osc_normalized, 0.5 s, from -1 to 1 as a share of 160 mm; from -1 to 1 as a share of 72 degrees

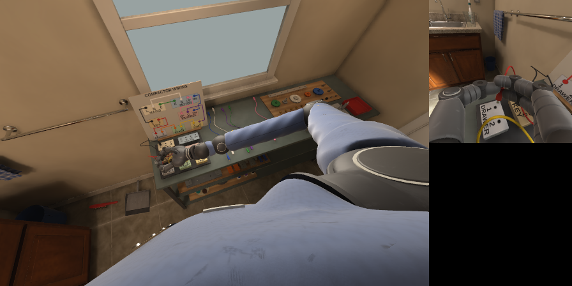R 555 136 972, 30 86 -41, 94 -33 0, 0, tips 0 -11 159, 15 -3 157, -15 14 164. Base. Head -19 58. Camera 121 -29 1733, 49 -17 -85, -33 -94 0

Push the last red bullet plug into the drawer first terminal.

[0.008, 0.016, -0.113, 0.000, 0.000, 0.000, 1.00, 0.000, 0.000, 0.000, 0.000, 0.000, 0.000, 0.000, 0.000, 0.000, 0.000, 0.000, 0.000, 0.000, 0.000]
